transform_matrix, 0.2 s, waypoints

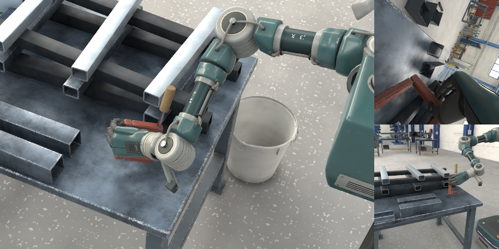R 596 -20 785, 45 -79 -43, 82 55 -16, 13, tips 18 32 124, 15 62 125, 4 58 125, -12 54 120, -27 57 109. Camera 158 906 1923, 20 -66 -73, -92 -37 9
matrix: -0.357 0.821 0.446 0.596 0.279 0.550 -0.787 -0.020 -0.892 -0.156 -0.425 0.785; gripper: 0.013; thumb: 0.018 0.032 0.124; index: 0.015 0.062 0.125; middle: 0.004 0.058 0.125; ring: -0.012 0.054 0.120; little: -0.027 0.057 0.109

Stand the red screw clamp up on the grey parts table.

matrix: -0.152 0.895 0.419 0.587 0.169 0.441 -0.882 -0.032 -0.974 -0.063 -0.218 0.776; gripper: 0.000; thumb: 0.010 0.065 0.108; index: 0.019 0.038 0.116; middle: 0.004 0.050 0.121
